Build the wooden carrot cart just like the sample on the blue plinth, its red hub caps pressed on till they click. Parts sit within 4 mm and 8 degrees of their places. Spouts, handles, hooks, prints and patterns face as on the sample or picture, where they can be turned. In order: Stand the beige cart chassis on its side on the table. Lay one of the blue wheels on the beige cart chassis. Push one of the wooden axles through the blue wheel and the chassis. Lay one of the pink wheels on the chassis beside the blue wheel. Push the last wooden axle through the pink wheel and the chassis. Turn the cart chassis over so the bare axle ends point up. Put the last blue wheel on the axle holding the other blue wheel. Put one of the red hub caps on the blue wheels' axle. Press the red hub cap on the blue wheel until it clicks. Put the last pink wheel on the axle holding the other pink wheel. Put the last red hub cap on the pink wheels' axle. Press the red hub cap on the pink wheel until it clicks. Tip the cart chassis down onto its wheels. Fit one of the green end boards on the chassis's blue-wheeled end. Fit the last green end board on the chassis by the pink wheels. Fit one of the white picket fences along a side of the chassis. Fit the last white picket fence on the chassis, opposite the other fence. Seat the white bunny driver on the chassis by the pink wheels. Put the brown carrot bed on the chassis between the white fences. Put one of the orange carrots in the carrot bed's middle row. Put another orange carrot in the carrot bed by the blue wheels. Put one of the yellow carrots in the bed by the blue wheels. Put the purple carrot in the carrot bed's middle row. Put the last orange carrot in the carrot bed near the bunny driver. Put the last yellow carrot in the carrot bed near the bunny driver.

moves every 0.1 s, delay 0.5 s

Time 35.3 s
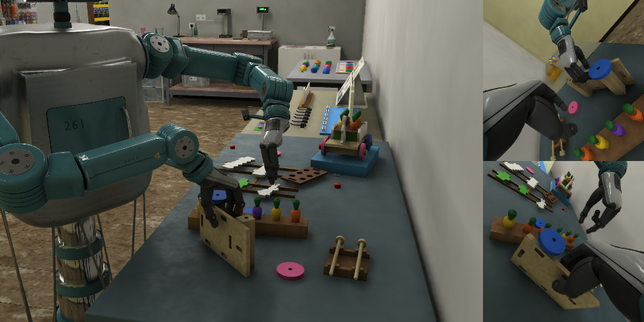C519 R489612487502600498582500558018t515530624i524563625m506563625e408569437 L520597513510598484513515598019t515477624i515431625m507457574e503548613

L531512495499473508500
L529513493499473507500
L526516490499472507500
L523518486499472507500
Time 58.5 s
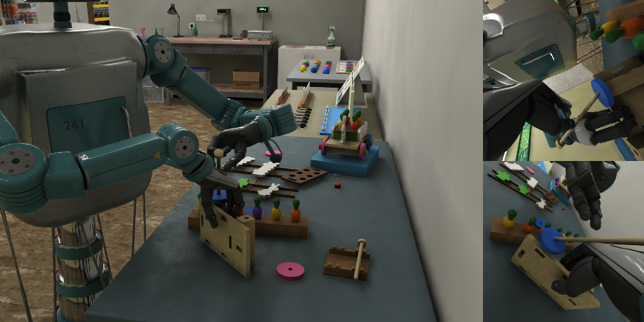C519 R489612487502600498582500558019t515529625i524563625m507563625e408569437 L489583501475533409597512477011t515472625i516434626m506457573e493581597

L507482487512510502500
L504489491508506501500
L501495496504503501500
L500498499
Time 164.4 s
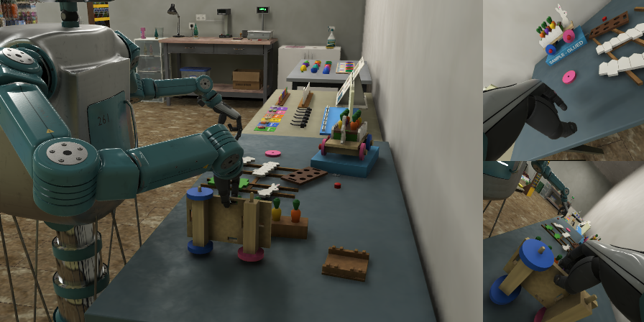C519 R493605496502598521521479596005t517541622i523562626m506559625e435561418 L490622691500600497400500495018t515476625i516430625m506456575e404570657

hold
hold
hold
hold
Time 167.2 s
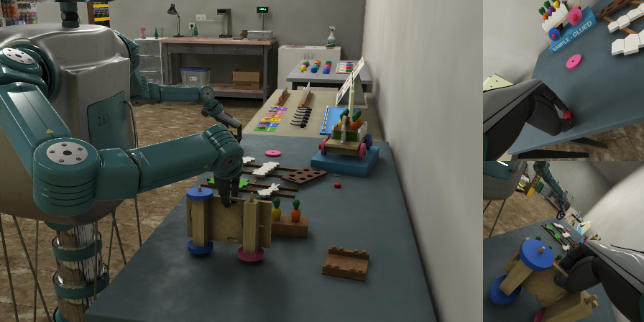C519 R493605496502598521521479596005t517541622i523562626m506559625e435561418 L491632697500600500401500489006t515468624i515439626m506456572e409572657

L500498500m500500497
L500486500
L500472500m500500497
L500465500
L500467500m500499498
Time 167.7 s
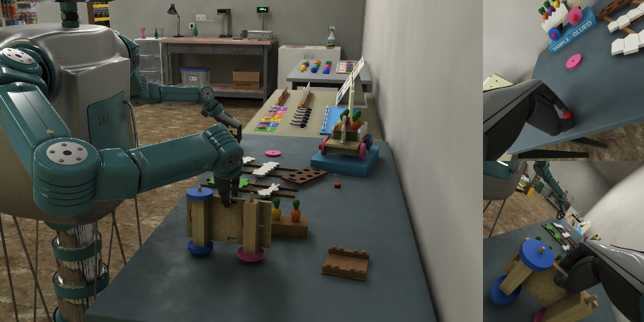C519 R493605496502598521521479596005t517541622i523562626m506559625e435561418 L490632697500600500401500489006t515468624i516439625m507456568e409572657

L501479500
hold
L500499500
hold
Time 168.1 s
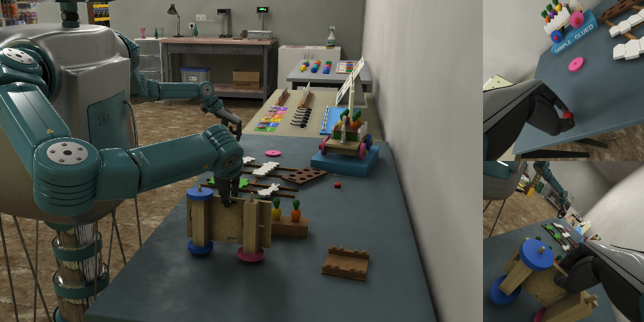C519 R493605496502598521521479596005t517541622i523562626m506559625e435561418 L490625697500600500401500489006t515468624i516439625m507456565e406568659

hold
B500500499
R501501502 B500500497
R502501504500499500500 B500500495
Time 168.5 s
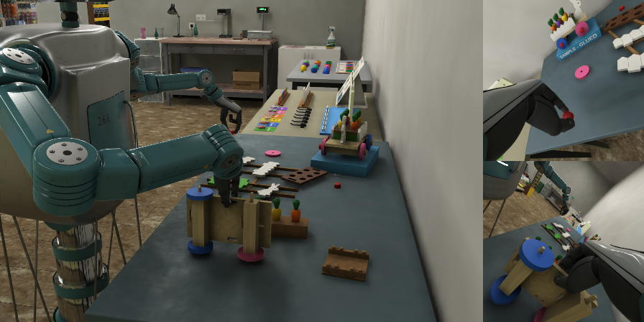C519 R493605496502598521521479596005t517541622i523562626m506559625e435561418 L491617697500600500401500489006t515468624i516439625m507455563e406566659

R503501506500498500500 B500500492
R503501508500498500500 B500500489
R504501509500497500500 B500500487
R504501511500497500500 B500501485
R505501513500496500500 B500501483
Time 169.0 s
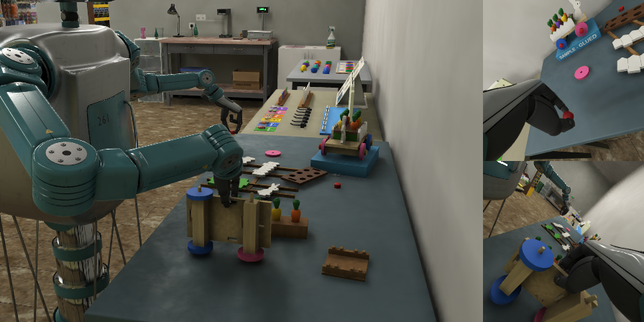C519 R493605496502598521521479595005t517541622i523562626m506559625e434561418 L491617697500600500401500489006t515468624i516439625m507455563e406566659

R506501514499496500500 B500500481
R506500514499496500500 B500500479
R506500515500496500500 B500501478
R506501516500495500500 B500501478
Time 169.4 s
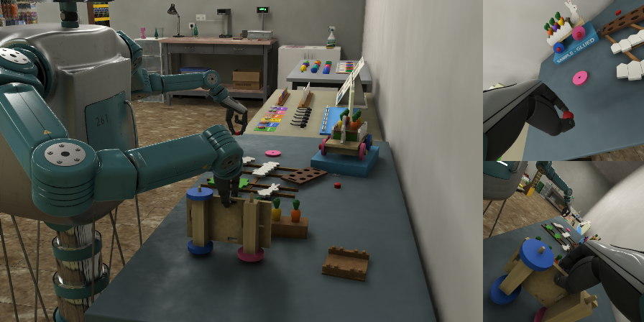C519 R493605496502598521521479596005t517541622i523562626m506559625e433562419 L498617692500600500400500493006t515468624i516439625m507455563e412566659

R507501517500495500500 B500500478
R507501517500495500500 B500500477
R506501516500496500500 B500501477
R506500515500496500500 B500501478
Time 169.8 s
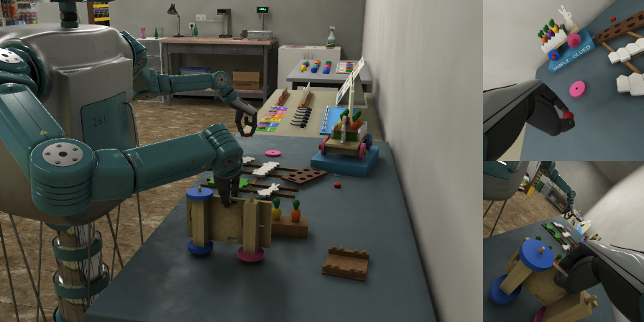C519 R493605495502598520521480596005t517541622i523562626m506559625e432562422 L508617685500600500400500500006t515468624i516439625m507455563e419566657

R506500515500496500500 B500500479
R506500514500496500500 B500500481
R505500513500496500500 B500500482
R505500512500496500500 Lt502489497m500500499 B500501484
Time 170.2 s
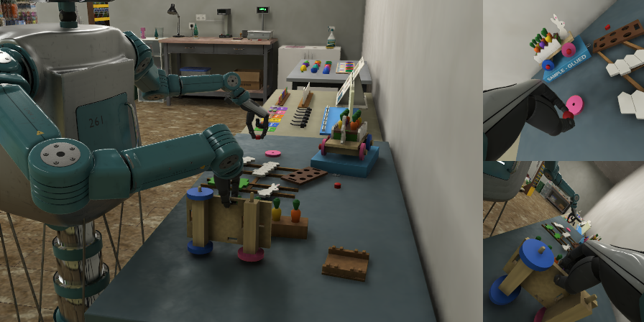C519 R493605495502598520521480596005t517541622i523562626m506559625e430563425 L518617677500600500400500507006t515468624i516439625m507455563e428566655

R504500510500497500500 B500501486
R503500508500498500500e507497505 B500500489
R503500506e505497504 B500500491
R502500504501499500500e504499504 B500500493
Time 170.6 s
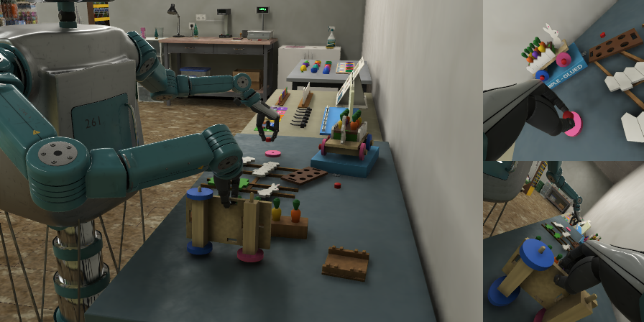C519 R493605495502598520521480596005t517541622i523562626m506559625e428563427 L525617670500600500401500512006t515468624i516439625m507455563e434566653

R501500503
R500500501500499500500
R500500500
hold
